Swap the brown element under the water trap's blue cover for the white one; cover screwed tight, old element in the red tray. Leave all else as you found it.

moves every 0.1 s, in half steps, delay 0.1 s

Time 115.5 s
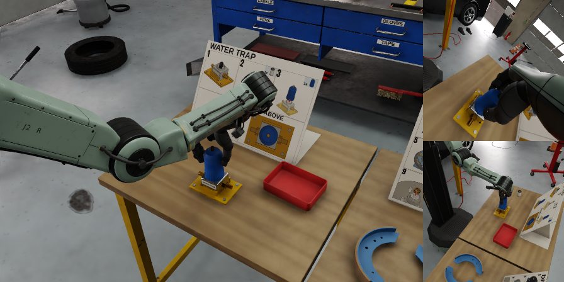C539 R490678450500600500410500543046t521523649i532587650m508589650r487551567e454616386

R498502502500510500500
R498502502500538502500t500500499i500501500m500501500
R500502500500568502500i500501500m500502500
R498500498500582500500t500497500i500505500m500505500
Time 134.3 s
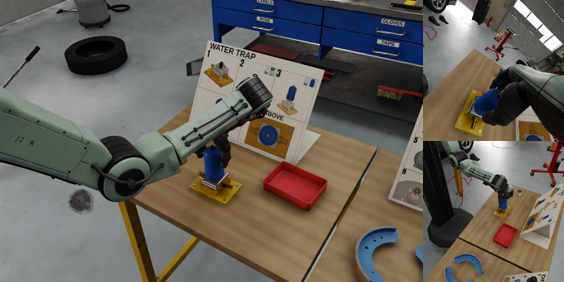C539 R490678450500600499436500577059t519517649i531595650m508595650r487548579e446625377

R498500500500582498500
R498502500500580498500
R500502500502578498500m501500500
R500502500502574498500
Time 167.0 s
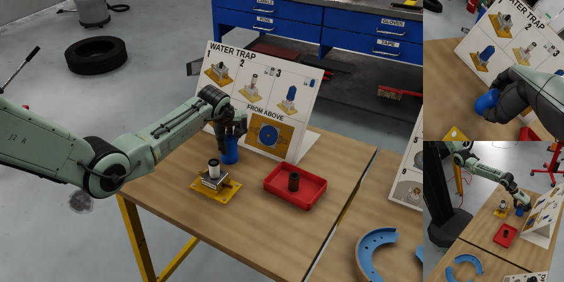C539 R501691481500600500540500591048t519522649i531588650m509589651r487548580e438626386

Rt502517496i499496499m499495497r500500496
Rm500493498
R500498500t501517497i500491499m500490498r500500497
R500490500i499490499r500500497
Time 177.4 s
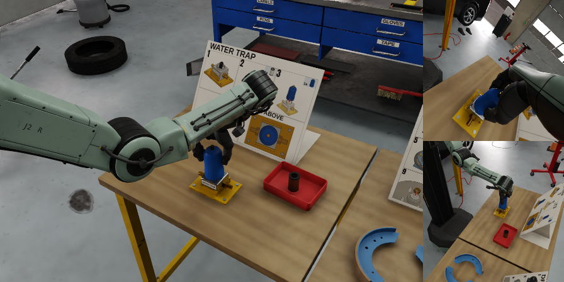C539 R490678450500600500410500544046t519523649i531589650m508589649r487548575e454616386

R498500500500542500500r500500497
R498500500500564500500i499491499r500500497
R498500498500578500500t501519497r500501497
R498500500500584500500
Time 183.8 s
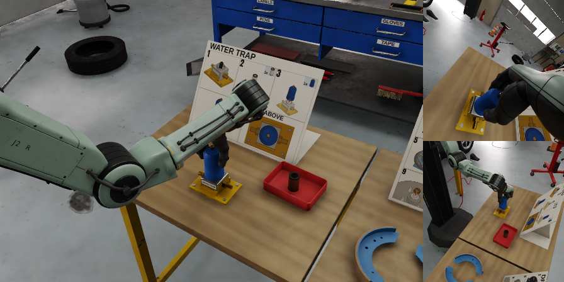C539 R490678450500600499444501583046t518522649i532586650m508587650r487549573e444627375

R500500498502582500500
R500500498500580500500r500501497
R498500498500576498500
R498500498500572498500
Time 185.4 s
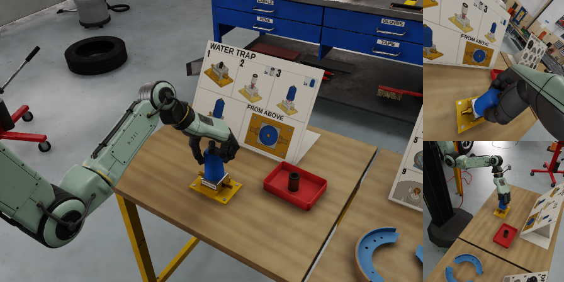C539 R490678450500600501600500507046t520523649i532587650m509588650r487552567e417637370

R498500500498578500500
R498500500498580500500
R498500500498578500500t502514498i498491499m499493498
R498500500496550500500t501505499i499497499m500498499
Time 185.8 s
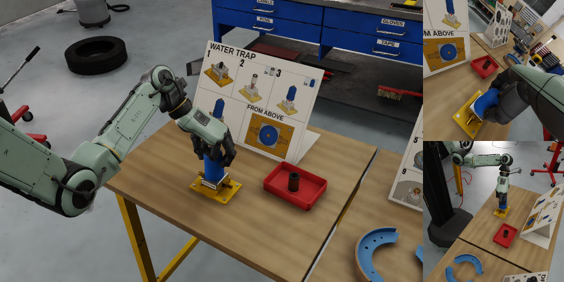C539 R490678450500600501586500450046t520522649i532587650m508588650r487552567e422631385

R498500502496520500500t500499500i500501500m500501500
R498500500
R498500500500492502500t500499500
R498500500500460502500t500499500i500501500m500501500
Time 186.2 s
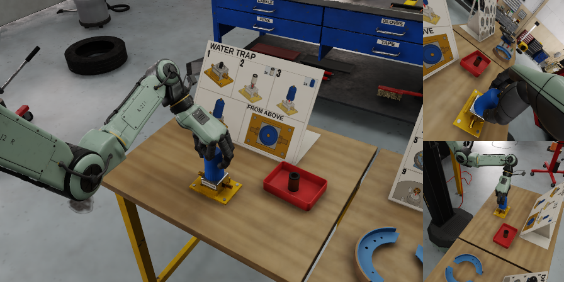C539 R490678450500600500583500444049t520521649i532589650m508589650r487552567e423630387

R500500500500430500500t500497500i500503500m500503500
R500500500500418500500t500495500i500507500m500506500r500499503
R500498498502420500500t500496500i499507500r500498506
R500500498502426500500t500499500i499503500m500503500r500499506
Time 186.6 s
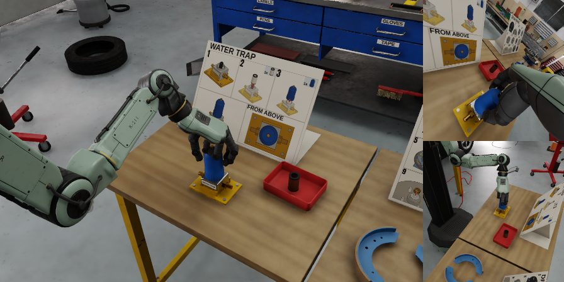C539 R490678450499600499600501498059t520517649i532595650m508595650r487551570e418636373

R500500500502428498500r500499507
R500500500502432498500m500499500r500499506
R500500498502436500500r500498505
R502500498502438500500r500499503
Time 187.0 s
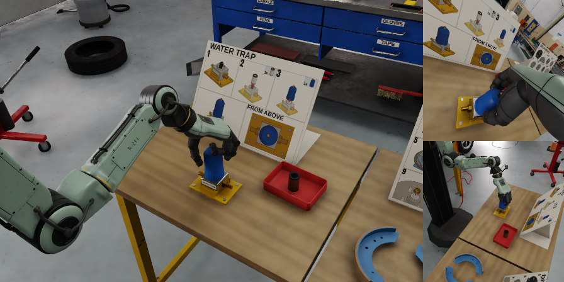C539 R489678450500600499588500548059t520517649i531595650m508595650r487549578e416639364

R502498500502438500500
R502500500500440502500r500500501
R502500500500440502500
R502500500502438500500
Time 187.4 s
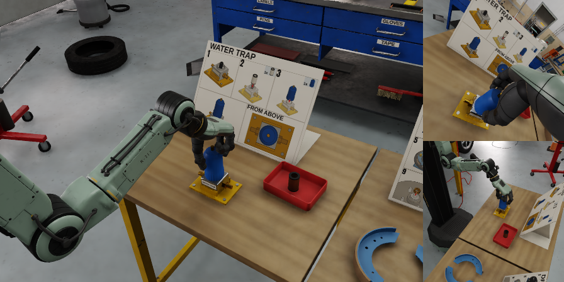C539 R490678450500600499557501582059t520517649i531595650m508595650r487548580e419639362

R500500498502438500500
R500500498500436502500
R502500500500432502500
R502500502500430502500
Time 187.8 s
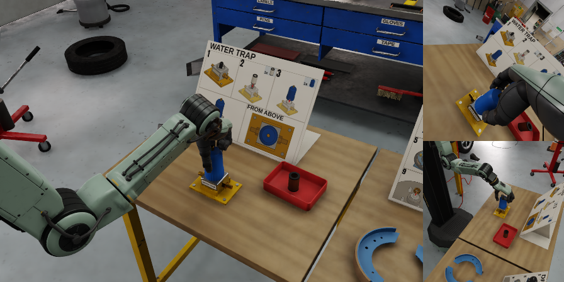C539 R490678450501600500511500599059t520517649i531595650m508595650r487548580e427637364

R502500500500426502500
R500500500498422502500
R502498500498418502500
R500498500498416502500
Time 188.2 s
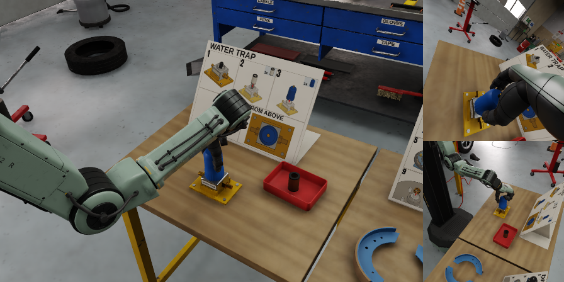C539 R490678450501600500453500588059t520517649i531595650m508595650r487548580e441630373

R500498500500416502500
R500498500498414502500
R500496500498432502500t500504500i500496500m500496500
R500496500498466500500t500507500i500492500m500492500
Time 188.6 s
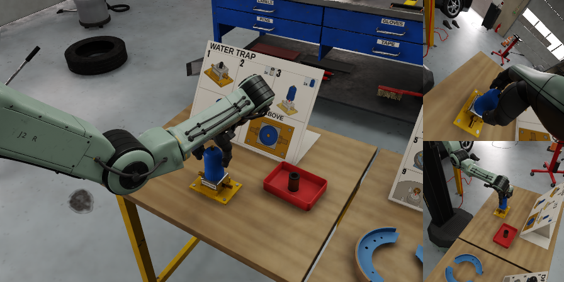C539 R490678450500600501412500547057t520518649i531595650m508594650r487548580e453617385

R498498498498490500500t500510500i500489500m500490500
Rt500505500i500494500m500494500
Rt500501499i500498499m500498499
Rt501508499i499496499m500496498r500500499
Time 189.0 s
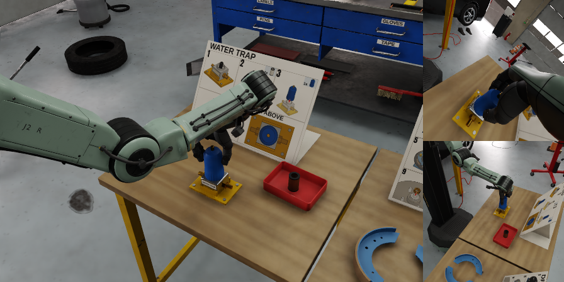C539 R490678450500600500410500543049t519520649i531588651m508588651r487548580e454616386

Rt502515497i499493498m500493497r500500496
R500500498500506500500t502520496i499491498m500491497
R500500498500520500500r500500496
R500500498500542500500t502519497i499490499m500490498r500500497
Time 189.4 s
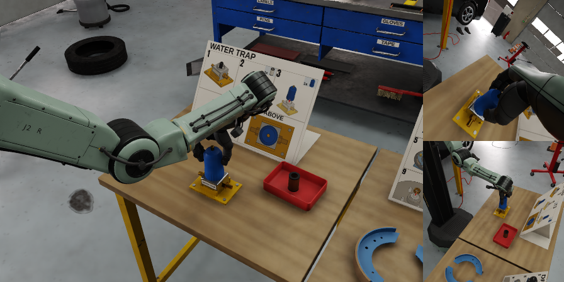C539 R490678450500600500413500549046t519522648i531587650m508588650r487548576e453618385

R500500500500564500500i499490498r500500497
R500500498500578500500r500500497
R500500498500584500500t503519497m499490497r500501497
R500502498500584500500
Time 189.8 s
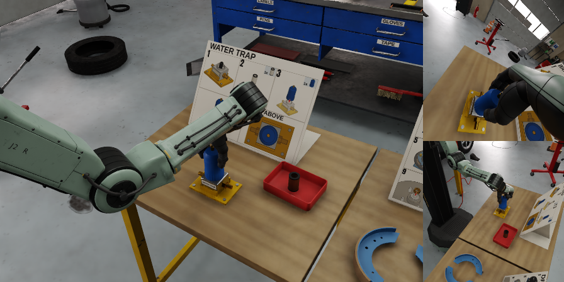C539 R490678450499600499451500587046t518522649i531587650m508588650r487549572e442629374

R500500498500582498500r500501497
R500500498500578498500
R500500498502574498500
R500500498502572498500r500501498
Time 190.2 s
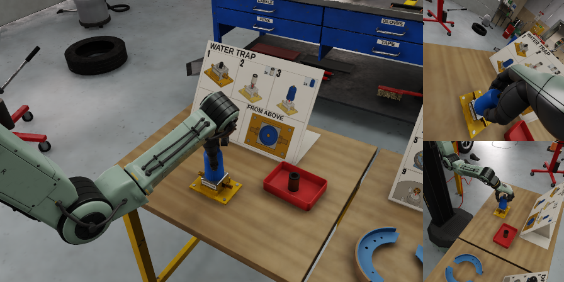C539 R490678450499600500508500600046t519522649i531587650m508588650r487550569e428636365

R498500498500568498500
R498500498500566498500
R498500498500564500500
R498500498500562500500
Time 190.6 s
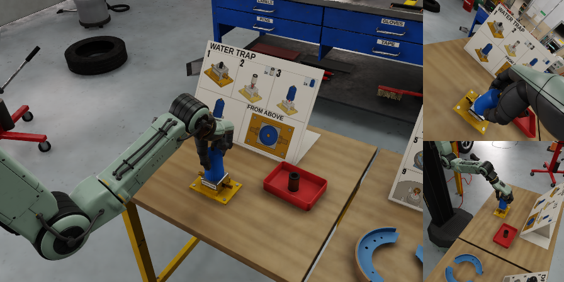C539 R490678450499600500555500583046t519523649i531587650m508588650r487551567e419639361

R498500498500562498500
R498500498500562498500
R498500498498562500500
R498500498498564500500
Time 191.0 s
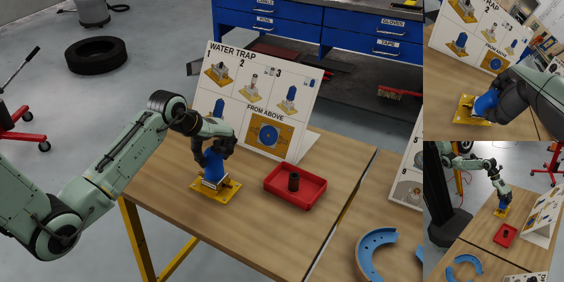C539 R490678450499600500587500550046t519523649i532587650m508588650r487551567e416639363

R498502500498566498500
R498500500498568500500
R498500498500572500500
R498502500498576500500
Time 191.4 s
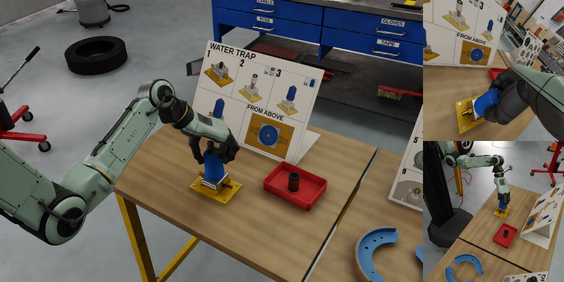C539 R490678450500600501600500500046t520523649i532587650m508588650r487551567e418637372

R498500500498580500500
R498500500498582500500
R498500500498566500500t501509499i499494499m500495499r500501500
R498500500498534500500t499500500i500500501m500500501r500500501
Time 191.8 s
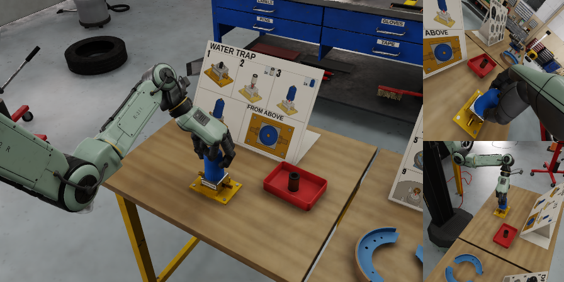C539 R490678450500600501584500446046t520523649i532587650m508588650r487551567e423630386

Rt500499500i500501500m500501500r500499500
Rr500499500
R500500500500478502500t501499500i500501499m500501499
R500500500500444502500t500499500
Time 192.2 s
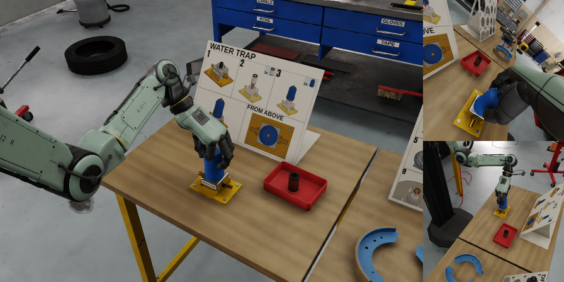C539 R490678450500600500586500448050t520521649i532590650m508590650r487550568e423630386

R500500500500422500500t500495500i500505500m500505500
R500500498500420498500i499506500m500506500r500499506
R500498498502422498500t500497500i499505500r500498509
R500500500502426500500t499500500i499501500m500501500r500499509
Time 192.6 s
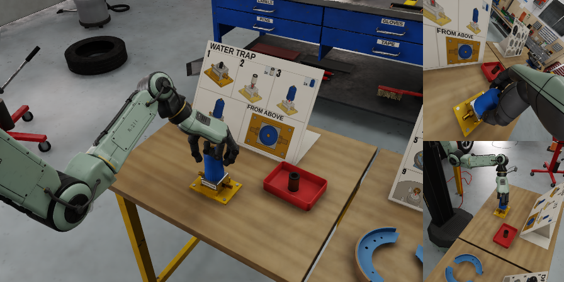C539 R490678450500600499600500505060t520517649i531595650m508596650r487549573e418637371

R500500500502430500500t500501500r500500506
R502500500502434500500
R502498500502438500500r500500502
R500498500502438500500
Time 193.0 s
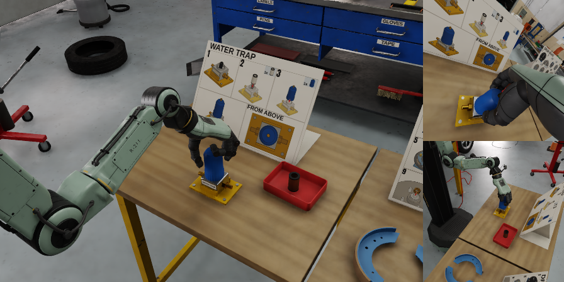C539 R490678450500600499585501553058t520517649i531595650m508595650r487549579e416639363

R500500500502438500500
R502500498502440502500
R502500500502440502500
R502500500502438500500
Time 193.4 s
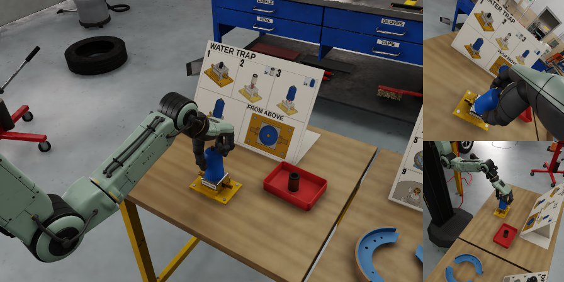C539 R490678450500600500552500585058t520517649i531595650m508595650r487549579e420639361

R500498500500436500500
R500498500500434502500
R502500500500432502500
R502500500500428502500
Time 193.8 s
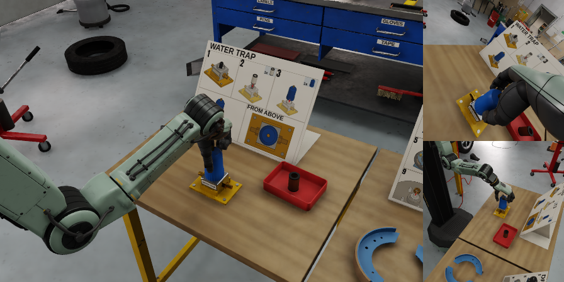C539 R490678450501600500504500600058t520517649i531595650m508595650r487549579e428636365

R502498500500424502500
R502498500500420502500
R500498500498416502500
R500498500498416502500
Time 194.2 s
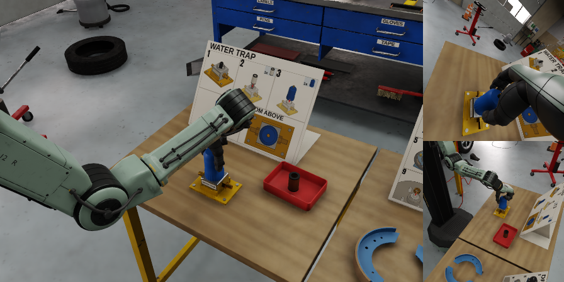C539 R490678450501600500446500584058t520517649i531595650m508595650r487549579e442628374

R500498500498414502500
R500498500498420502500t500502500i500498500m501498500
R500496500498450500500t500505500i500495500m501494500
R500498500498480500500t500509500i500492500m500491500
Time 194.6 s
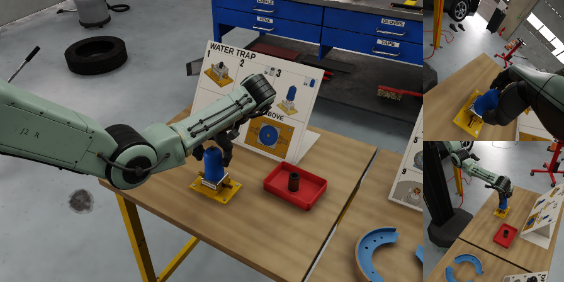C539 R490678450500600500411500545055t520519649i531593650m508593650r487549579e453617386

Rt500510500i500490500m500495500
Rt500499500i500495500
R500498500500500500500t500506499i500498500m500497499
Rt501513498i499496499m500493498r500500497
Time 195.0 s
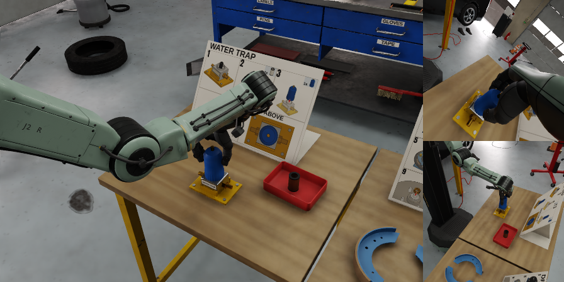C539 R490678450500600500410500543049t519520649i531588650m508589650r487549579e454616387

R500500498500502500500t502520496i499493498m500491497
R500500498500514500500i499492498r500500496
R500500500500530500500t502520496i499490498m500489497r500500497
R498500500500552500500r500500497
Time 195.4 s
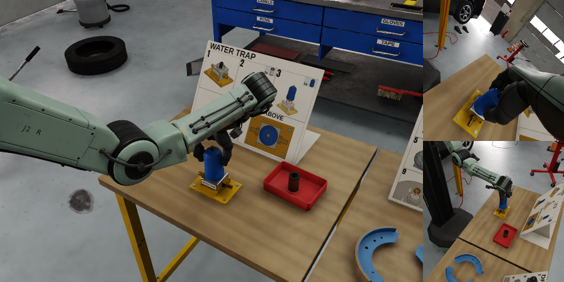C539 R490678450500600500415500553046t519523649i531588650m508588650r487549575e452619384

R498500498500572500500r500500497
R500500498500582500500r500501497
R500500498500584500500
R498500498500582500500r500501497
